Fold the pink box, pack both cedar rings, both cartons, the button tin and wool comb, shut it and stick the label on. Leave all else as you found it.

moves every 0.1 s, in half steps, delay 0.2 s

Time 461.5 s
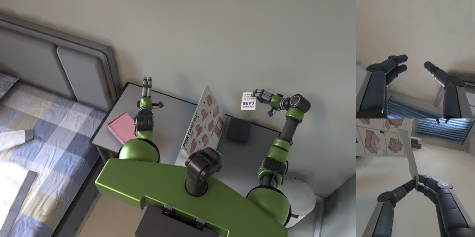C557 R601820498415512552476405483000t500494643i512506646m488505645e606821392 L466798499504468595488594532034t500526645i512475647m488475646e469858377

R499444497e501440503 L499444497e500444500
R499450497e500442500 L499450497e500444496
R499460497e500448500 L499460497e500448491
R499472497e500462500 L499472497e501464494
hold
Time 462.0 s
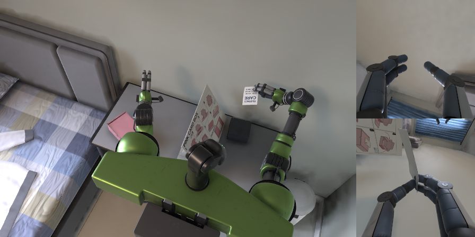C557 R601810498415512552476405483000t500494643i512506646m488505645e606810392 L466788500504468595488594532034t500526645i512475647m488475646e469847377

hold
hold
hold
hold
hold
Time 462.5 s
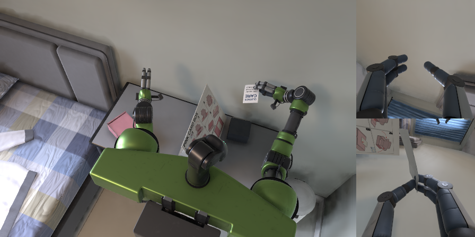C557 R601806498415512552476405483000t500494643i512506646m488505645e606805391 L466784500504468595488594532034t500526645i512475647m488475646e469842376

B499504500
B497512500
B493523500
B490534500
B488544500
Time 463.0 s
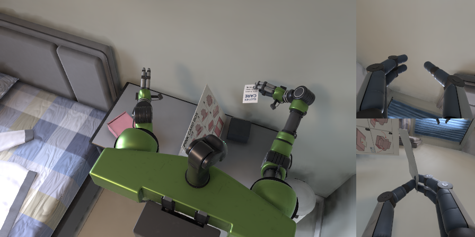C557 R601806498415512552476404483000t500494643i512506646m488505645e604805392 L465784500504468595488594532034t500526645i512475647m488475646e467842376

B486552500
Rt500520489m500480488 B484558501
B482562501
B482565500
B481566500
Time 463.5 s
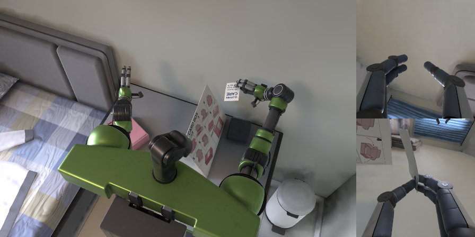C557 R575806501415512552476405483000t500494643i512506646m488505645e579805395 L439784503503468595488594532034t500526645i512475647m488475646e442842379

B481566500
B482564501
B484560500
B485553500
B487546500
